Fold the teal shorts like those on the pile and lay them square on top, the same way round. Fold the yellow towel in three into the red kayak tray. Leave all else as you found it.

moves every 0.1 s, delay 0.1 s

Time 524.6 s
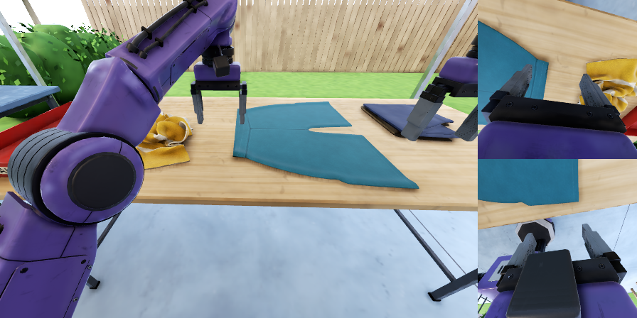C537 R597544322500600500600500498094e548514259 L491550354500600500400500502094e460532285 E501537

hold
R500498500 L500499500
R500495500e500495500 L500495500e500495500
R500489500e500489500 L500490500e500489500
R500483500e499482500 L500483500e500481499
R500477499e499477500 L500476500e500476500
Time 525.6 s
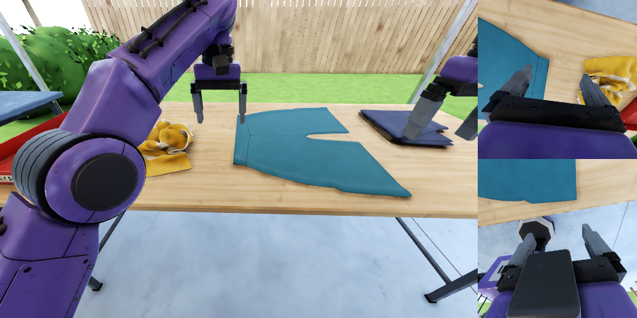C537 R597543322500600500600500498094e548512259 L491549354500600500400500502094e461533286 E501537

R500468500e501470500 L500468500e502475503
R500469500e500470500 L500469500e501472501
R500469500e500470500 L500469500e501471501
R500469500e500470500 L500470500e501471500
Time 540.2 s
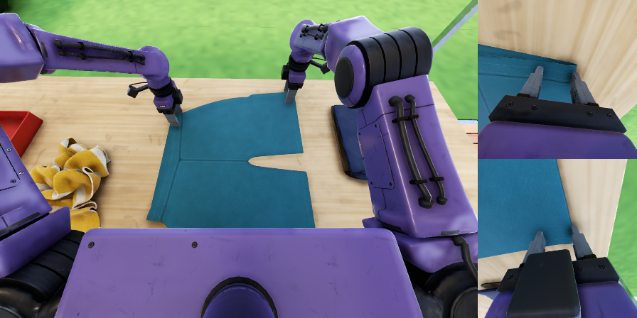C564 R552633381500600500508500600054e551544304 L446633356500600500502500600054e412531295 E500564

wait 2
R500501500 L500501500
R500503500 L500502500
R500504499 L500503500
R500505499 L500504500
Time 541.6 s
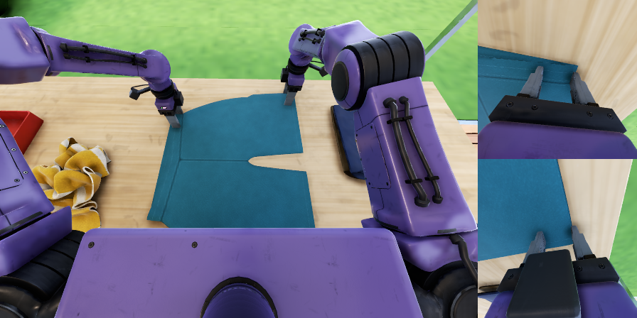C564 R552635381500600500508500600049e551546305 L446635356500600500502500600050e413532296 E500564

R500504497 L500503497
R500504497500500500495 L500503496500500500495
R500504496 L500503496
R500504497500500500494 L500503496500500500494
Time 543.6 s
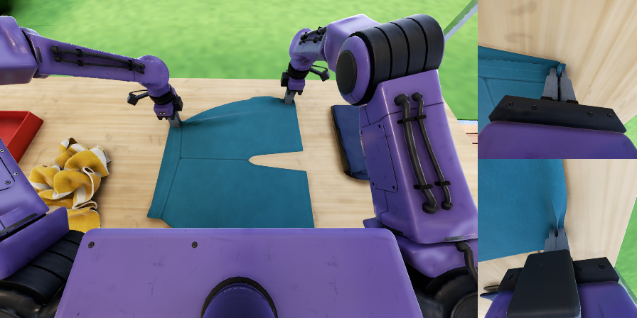C564 R552635376500600501508499600005e549539302 L446635351500600500502500600008e412529293 E500564

R501504499499500500490
hold
hold
R501501499500500499500 L499501499500500500500
R501497498501500499500 L499499499501500500500
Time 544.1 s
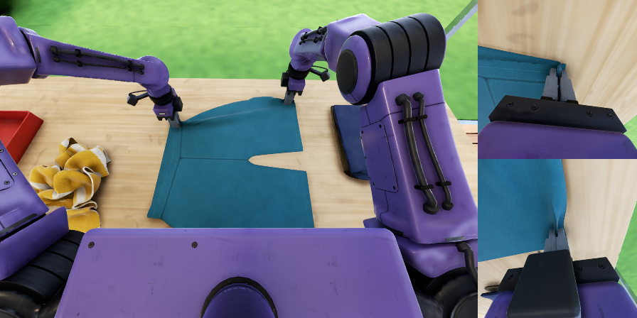C564 R552635376500600500508500600004e549539302 L446635350500600500502500600008e412529293 E500564

R501490497 L499496498502500500500
R501482496502499500500 L500492497
R500474495502499500500 L500488496502500501500
R500470494502499500500 L500485496502500501500
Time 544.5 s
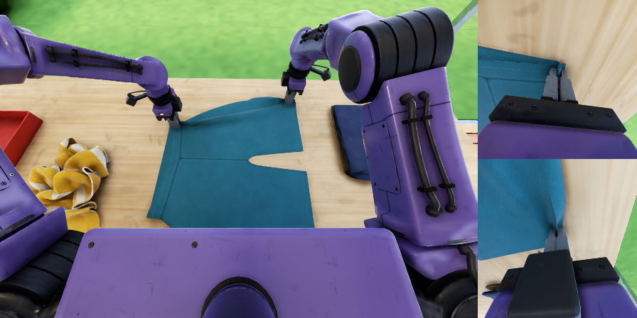C564 R552632374500600502508498600004e549535299 L446633349500600502502498600007e411527291 E500564

R500468493502500500500e505475486 L500484495503500501500
R499468492502500500500e505475485 L500484495
R499468491502500500500 L500485495502500500500
R499468490502500500500 L500485494502500500500
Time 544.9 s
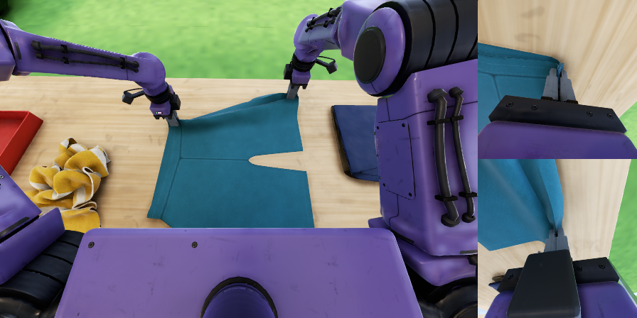C564 R551623373500600504507496600004e550529296 L446629348500600504502496600007e411524288 E500564

R500467488502500499500 L500485494503500500500
R500466486502500499500 L500485493
R499464483503500500500 L500485492503500500500
R499463482 L500485491
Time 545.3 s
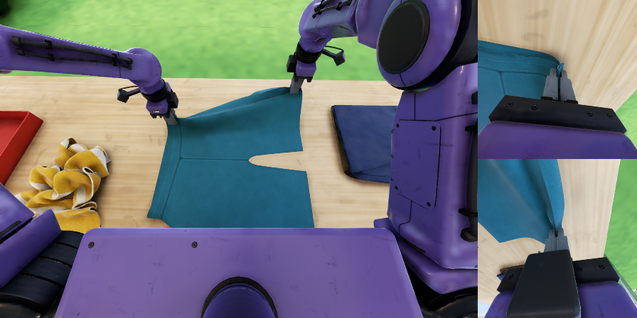C564 R551612369501600507507493599004e549519288 L446624346500600507502493600007e409520283 E500564

R499463480503500500500 L500485491502500500500
R499464480 L500485491502500500500
R499467479502500500500 L500486491503500500500
R499469479502500500500e506479471 L500487491
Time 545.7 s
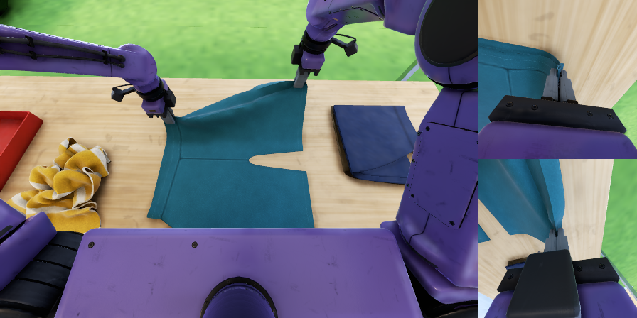C564 R551602363500600510507490599004e549513281 L446620344500600509502491600007e408518280 E500564

R499471477502500500500e507480470 L500487491502500500500
R499472476502500500500 L500488490502500500500
R499473473502500500500 L500488489502500500500
R498474471 L500488488502500500500
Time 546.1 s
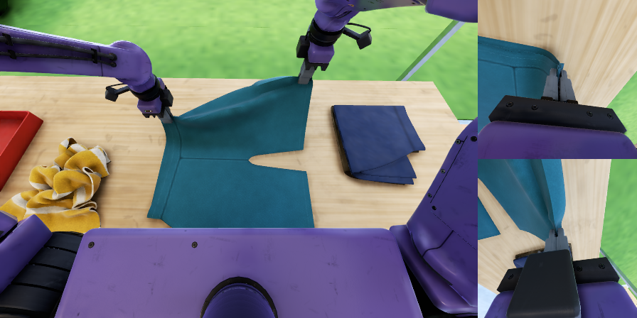C564 R550592357500599512507488599004e550507272 L446616341500599512502488599007e407515275 E500564

R499475469501500500500e504484464 L500488487502500500500
R499477468e531484468 L501489487
R499480470501500500500e571488478 L501490489502500500500
R499482475502500500500e591496486 L501491490
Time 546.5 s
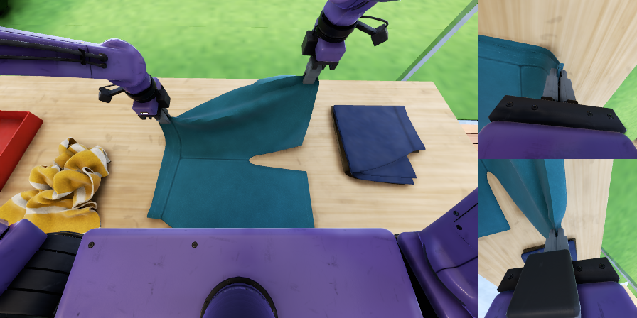C564 R550584346501599514508486599004e558500259 L446612337501599515502485599007e406512269 E500564

R499484482e583504493 L501493492502500501500
R500487488503500500500e560508496 L501495495
Re535507498
R499496497
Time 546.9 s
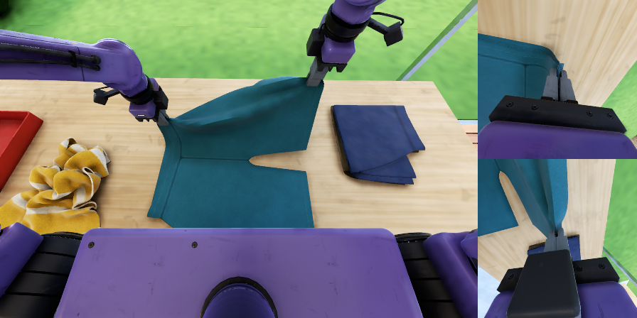C564 R549579340500599516507484598004e579501256 L446609334500599517502483599007e405511266 E500564

R499498499 L499500499
hold
hold
hold
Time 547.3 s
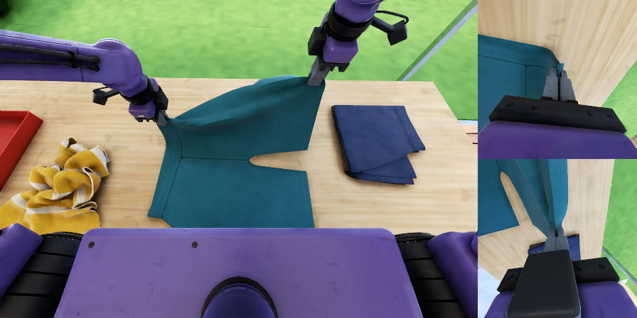C564 R549579339501599516507484598004e581502256 L446609334500599517502483599007e406511266 E500564

hold
hold
hold
B492500500
B478500500
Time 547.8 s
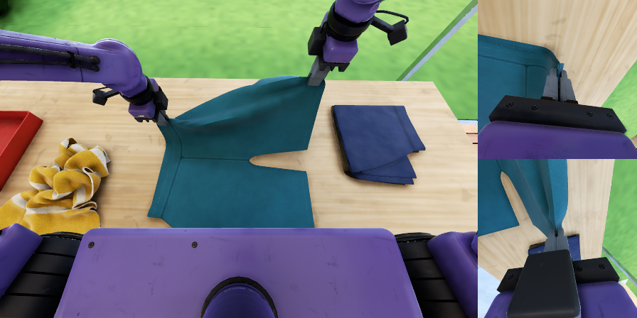C564 R549579339501599516507484598004e581502256 L446609334500599517502483599007e406511266 E500564

B462500500
L500496495 B450500500
B442500500
L500498498501500500500 B442500500
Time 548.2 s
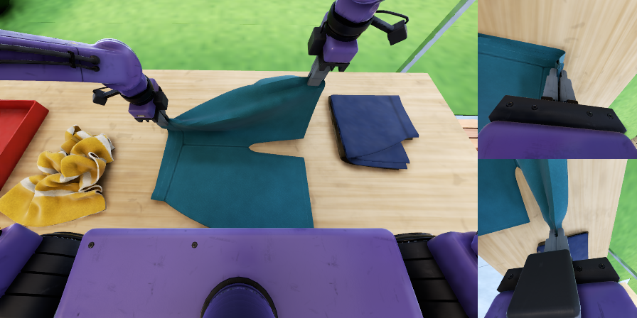C564 R549579339501599516507484598004e581502259 L446609334500599516502484599007e406511269 E500564

B450500500
B463500500
B479500500
hold
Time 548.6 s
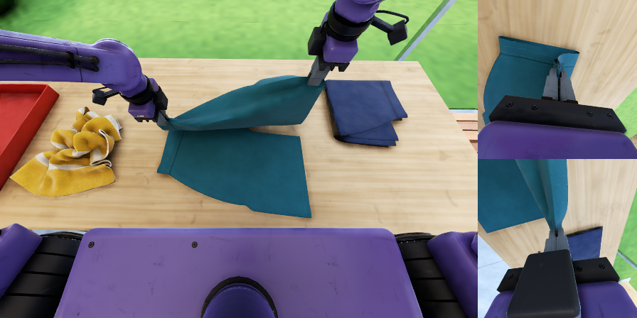C564 R549578340501599517507483598004e581502258 L446609335500598518502482598007e406511267 E500564

L500502504
hold
hold
hold
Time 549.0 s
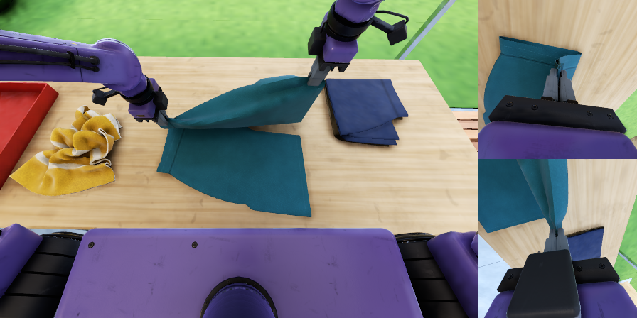C564 R549579339501599516507484598004e581502256 L446609334500599517502483599007e406511265 E500564

hold
hold
hold
hold
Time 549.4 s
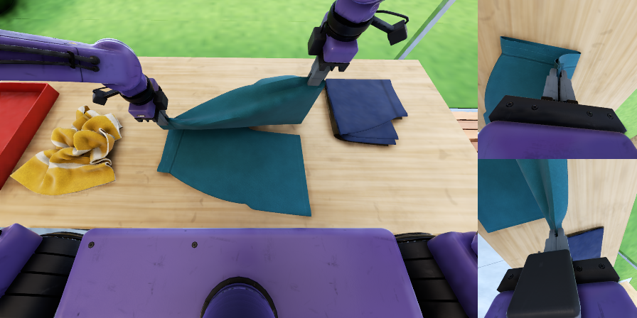C564 R549579339501599516507484598004e581502256 L446609334500599517502483599007e406511266 E500564

hold
hold
hold
R500500501 L500500502 B499500500
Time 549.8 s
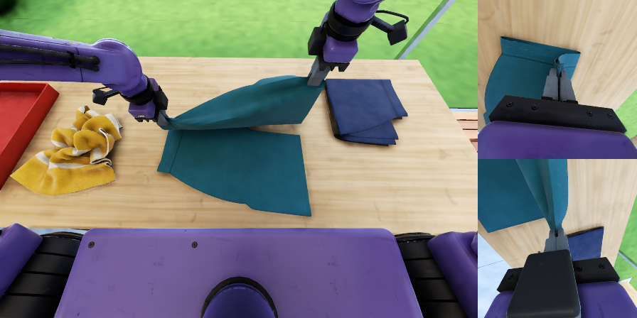C564 R549579339501599516507484598004e581502257 L446609334500599517502483598007e406511266 E500564

R500500503 L500500503 B498500500
R500499504 L500500504 B496500500
R500499505 L500499505 B495500500
R500499507 L500499506 B493500500
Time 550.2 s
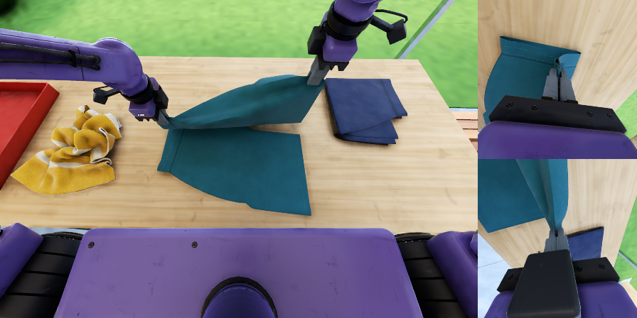C564 R549579340500599516507484598004e581502257 L446609335500599517502483599007e406511267 E500564

R500500508 L500499508 B493500500
R500500510 L500500510 B491500500
R500500512 L500500512 B490500500
R500500513 L500500513 B489500500
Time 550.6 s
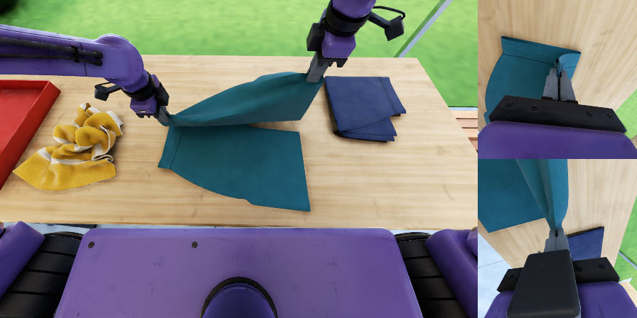C564 R549579343500599516507484598004e580503260 L446609338500599517502483599007e406512269 E500564

R500499514 L500499514 B489500500
R500499515 L500500516 B487500500
R500499517 L500500518 B486500500
R500499518 L500500518 B485500500
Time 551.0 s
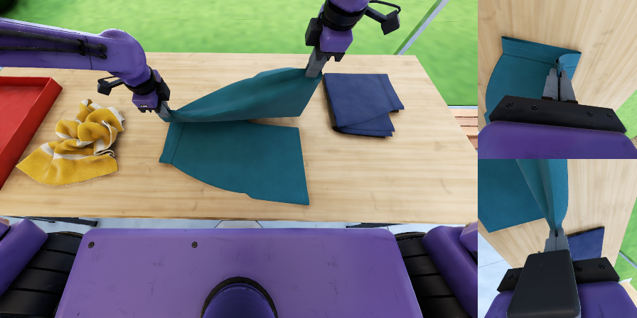C564 R549579347501599516507484598004e579503263 L446609342500599517502483599007e407512272 E500564

R500499519 L500499519 B485500500
R501500521 L499500520 B484500500
R501500521 L500500521 B484500500
R501500522 L500500521 B483500500
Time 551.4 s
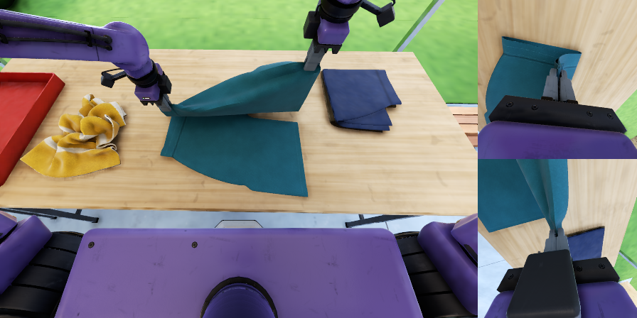C564 R549579354501599516507484598004e578505268 L446609349500599517502483599007e409514276 E500564

R500499522 L500499522 B482500500
R500499522 L500499522 B482500500
R500499522 L500499523 B482500500
R500500523 L500500523 B482500500
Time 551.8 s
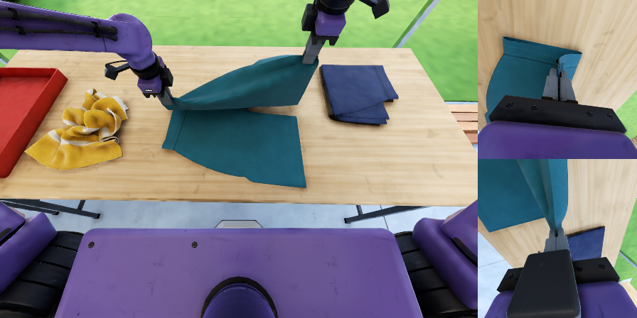C564 R549578361501599516507484598004e576508274 L446609356500599517503483599007e411516281 E500564

R500500524 L500501524 B481500500
R500500524 L499500523 B481500500
R500500523 L500499523 B482500500
R500500523 L500499523 B482500500
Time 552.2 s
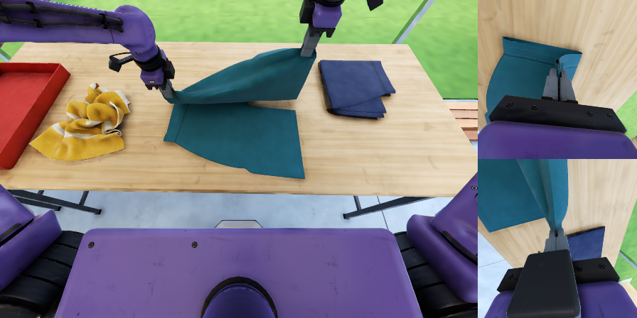C564 R549579368501599516507484598004e574511280 L446609363500599517503483599007e413519286 E500564

R500500523 L500500523 B482500500
R500500523 L500500523 B482500500
R500499522 L500500522 B483500500
R500499521 L500499521 B484500500
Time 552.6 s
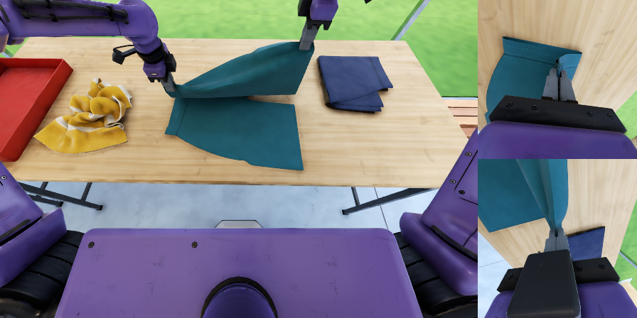C564 R549579375501599516508484598004e572516286 L446609370500599517502483599007e415522290 E500564

R500500521 L500500521 B484500500
R500500520 L500500520 B485500500
R500500519 L500500518 B486500500
R500499517 L500499517 B487500500
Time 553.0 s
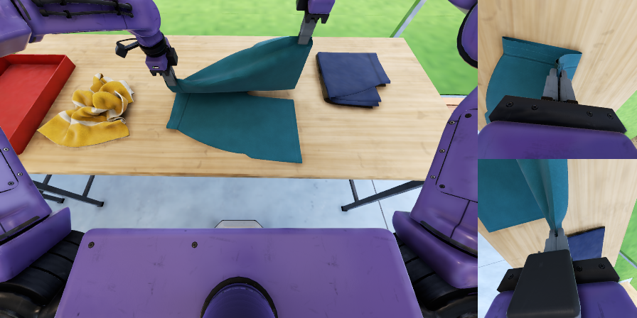C564 R549579382501599516507484598004e569521291 L447609377500599517502483599007e418526294 E500564

R500500516 L500500516 B487500500
R501500515 L500500515 B488500500
R501500513 L500500514 B490500500
R500499513 L500500512 B491500500
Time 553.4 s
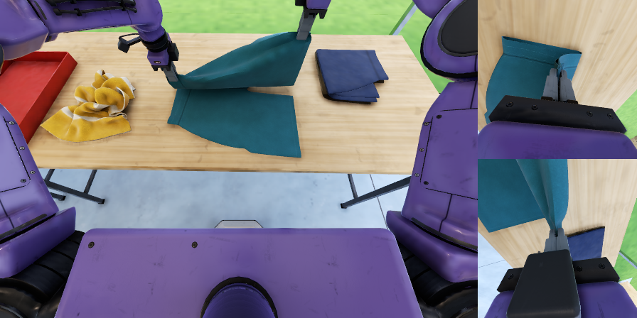C564 R550579387501599516507484598004e566527296 L447609382500599517502483599007e420530297 E500564

R500500512 L500500511 B492500500
R500500510 L500500510 B493500500
R500499508 L500499508 B494500500
R500499506 L500500506 B495500500
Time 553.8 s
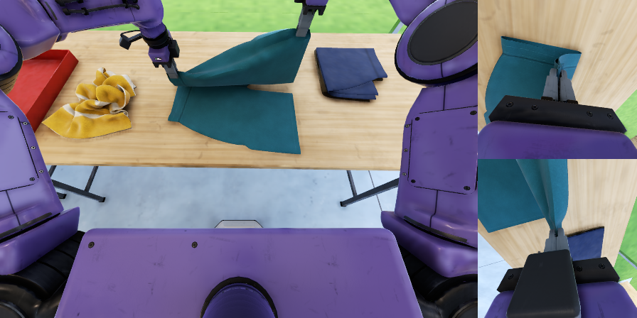C564 R550579390501599516507484598004e565531299 L447609385500599517502483599007e422532299 E500564

R500500505 L500499505 B497500500
B498500500
hold
hold
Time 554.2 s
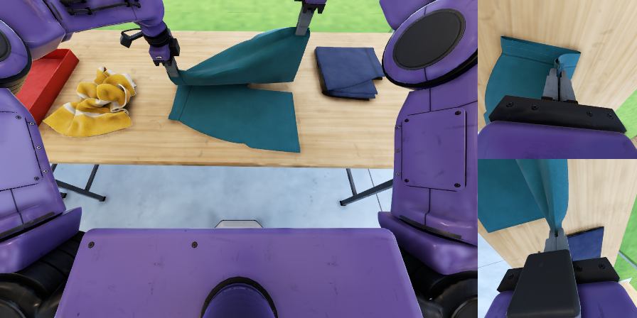C564 R550579392501599516507484598004e563534300 L447609387500599517502483599007e423533300 E500564

hold
hold
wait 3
Le506496499
Le515492499
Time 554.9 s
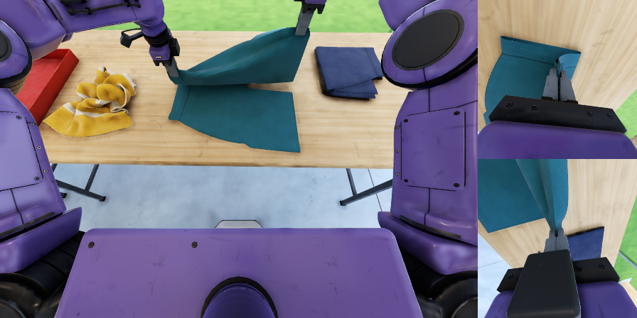C564 R550579392501599516507484598004e563534301 L447609387500599517502483599007e423533300 E500564

Le524488498
Le530487498
L500499500e532487498
Le533489498
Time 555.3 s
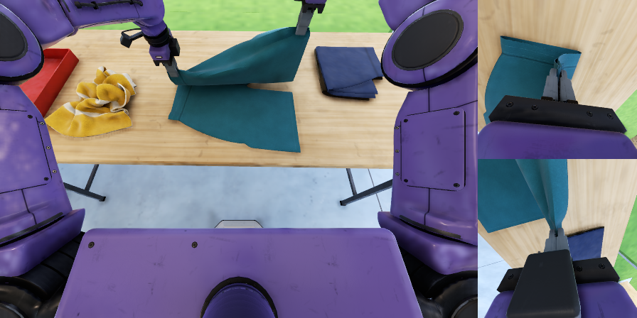C564 R550579392501599516508484598004e563534301 L447609387500599517503483599007e431529299 E500564

R500500498502500500500 L500499500502500500500
R500500496504500500500 L499500499504500500500
R500501491506500500500 L499500498505500500500
R500502486507500500500 L499501495506500500500
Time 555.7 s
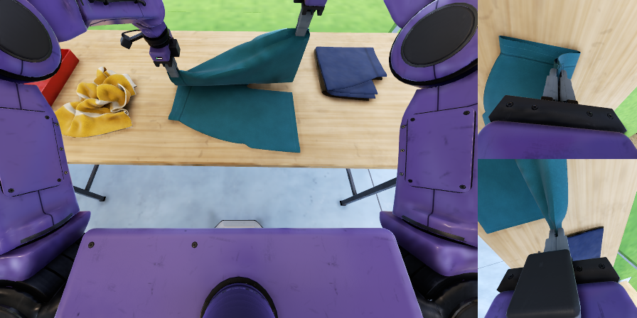C564 R549579391501598518508482598004e564532299 L447610387500598519502481598007e436527298 E500564

R500504480507499500500 L499502493506500500500
R500505476507499500500 L500503492507500500500
R500507472507499500500 L500505491507500500500e503487489
R500508469506500500500 L500505491507500500500e504487488
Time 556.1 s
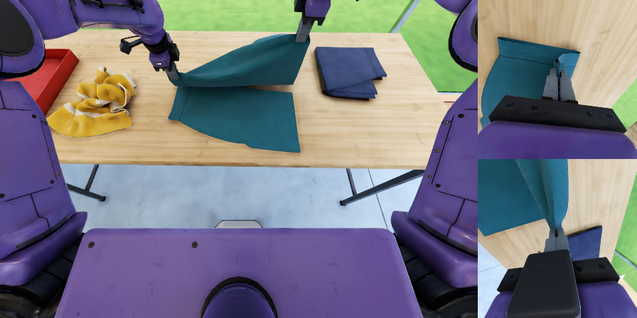C564 R549581386501597526507474596004e569522291 L447610385500597526502474597007e436523295 E500564

R500509467506500500500 L499505490507500500500
R500509466506500500500 L498505490506500500500
R500510467507499499500 L499506490506500500500
R499511468507499499500 L499506489506500500500
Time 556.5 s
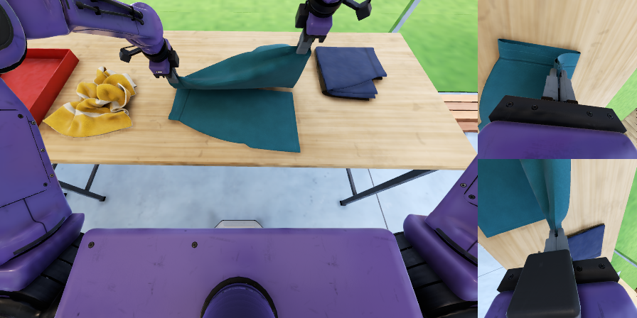C564 R549583376501594533507467594004e572512281 L446612382501595532502468595007e437519292 E500564

R499512471507499499500 L499506490507500500500
R500513472507500500500 L499507491507500500500
R500515472507499500500 L499507492507500500500
R500518472507499500500 L499508492507500500500
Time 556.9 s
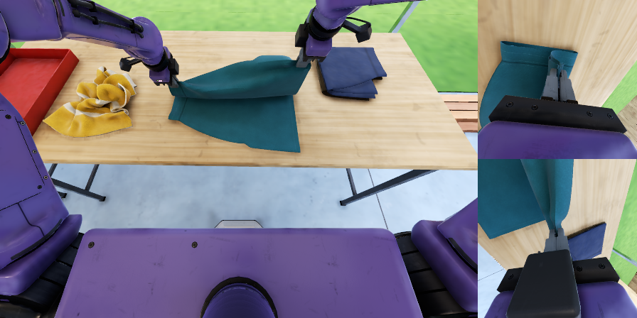C564 R549587367501592540506460591004e573506272 L446614379501592539502461592007e437516289 E500564

R500520472507499499500 L499509492508500500500
R499522472507499499500 L499509492508500500500
R499524472507499499500 L499510491508500500500
R499526472507499499500 L499510491508500500500
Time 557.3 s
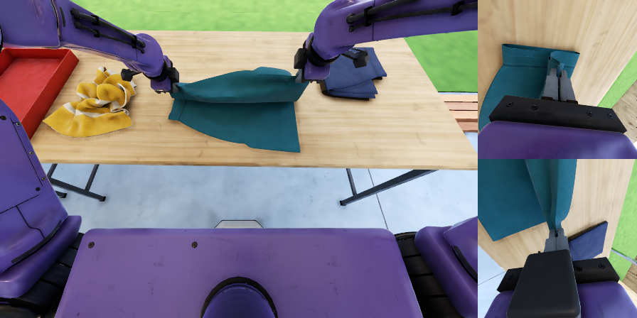C564 R548594358501588547504453588004e570502264 L446617377501588547502453588007e439515287 E500564

R499527473507499499500 L499510492508500500500
R499527474507499499500 L499510493507500500500
R500523479507499499500 L499508494506500500500
R500518484506500499500 L499507495505500500500
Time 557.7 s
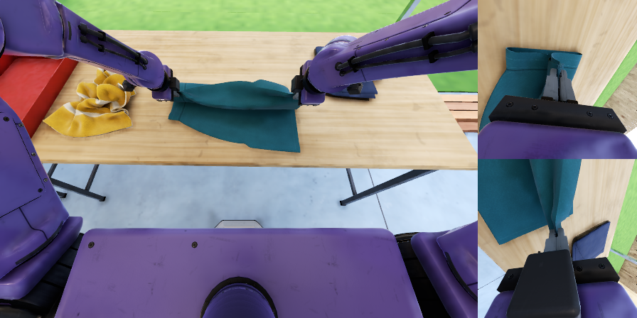C564 R548602350502584554503446584004e561500259 L445620374501584554502446584007e441514286 E500564

R501513489505500499500e476501495 L499505496505500500500
R501512490504500500500e483502498 L500504497504500500500
R502517486500500500500e512501506 L500504497504500500500
R501517487500499500500e519501509 L500504498503500500500
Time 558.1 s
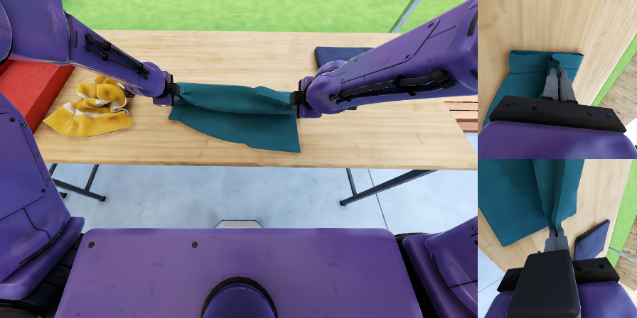C564 R548607346502581558502442581004e553500257 L445622373502582558502442582007e442514286 E500564

R500514491503499500500e561504520 L500504497503500500500
R499510495505499500500e559506520 L500504497503500500500
R499513495507500500500e558511523 L499506497503500500500
R499519492507500500500 L500507496504500500500
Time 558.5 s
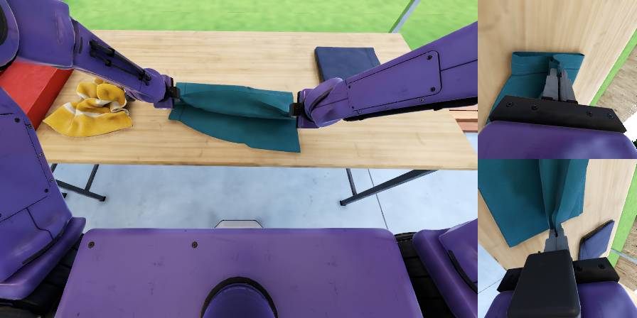C564 R548612342502580560502440580004e568502263 L445623372502579561502439579007e444514286 E500564

R499525488506500500500 L498509495505500500500
R498528486506500500500 L498510495505500500500
R499529486506499500500 L499509496506500500500
R500528487506499500500 L499509496505500500500
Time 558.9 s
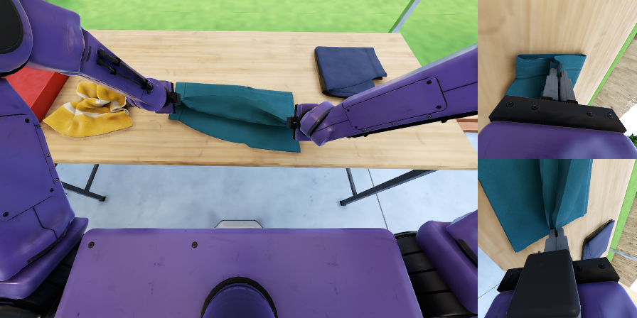C564 R548620338502576565501435576004e580508272 L445626371502576565502435576007e446515287 E500564

R499525489506499500500 L499508497506499500500
R499522490506500500500 L499507497505499500500
R500517493506500500500 L499505498506500500500
R500513495506500500500 L499503499505500500500
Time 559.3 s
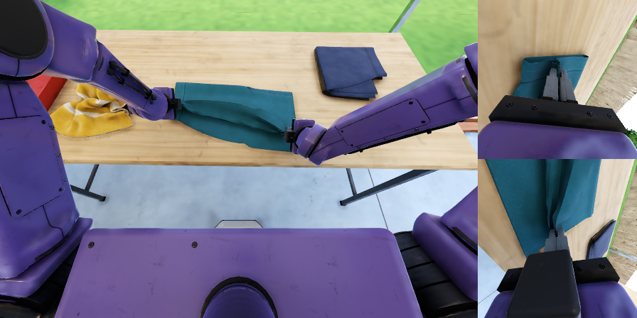C564 R547627336502573569501431573004e584514279 L445628370502573569502431573007e448516288 E500564

L499502499504500500500
R500504498
hold
L500500500
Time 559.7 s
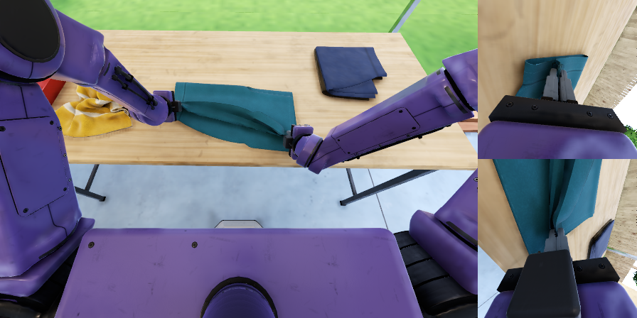C564 R547630335502570572501428570004e585518283 L445629369502570571502429570007e449518289 E500564

hold
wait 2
R500500500500500499510
R500499500499500499505 L499499501499500500503
R500499501498500500511 L499499501498500500511
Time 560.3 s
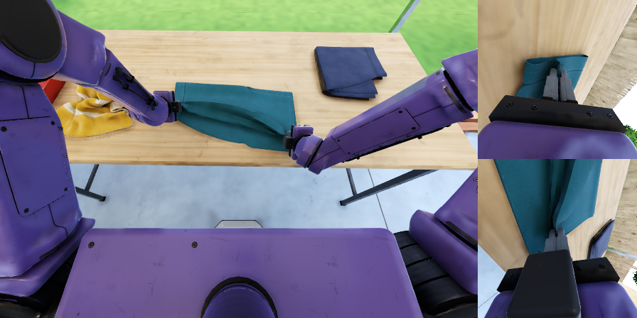C564 R547630335502570572501428570008e585518283 L445629369502570572502428570007e450518289 E500564

R500497502497500500500 L500498501497500500500
R500496502497500500509 L500497501497500500509
R500495503496500500500 L500495502497500500500
R500494503496500500509 L500495503497500500509
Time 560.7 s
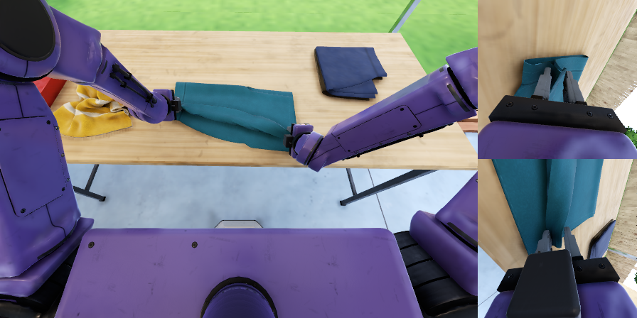C564 R547629335502571570500430571028e584517282 L445629370502572570502430572027e449517289 E500564

R500494504496500500500 L500495503496500500500
R500494504496500500509 L500495503496500500509
R501495503497500500500 L500496502496500500500
R501497502497500500500 L500497501497500500500
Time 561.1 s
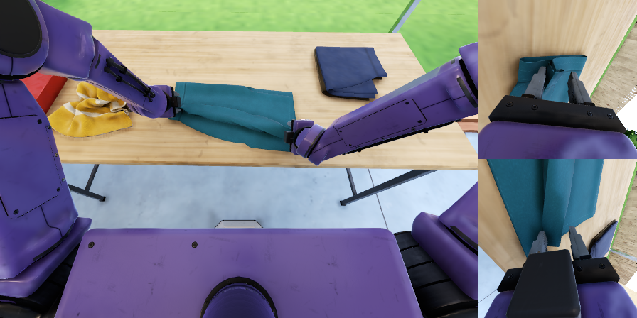C564 R547627336502574567500433574046e583514279 L445627371502574567502433574045e447516288 E500564

hold
R500499500498500500500
L500499500499500500500
hold
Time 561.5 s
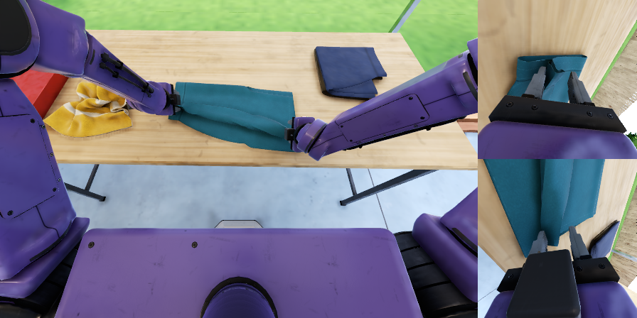C564 R548627337502576565500435576046e582512278 L445626371502576565502435576045e446515288 E500564

R500500500
hold
hold
R500502500494500500506 L500502500494500500506
R500504501488500500512 L501503501488500501513
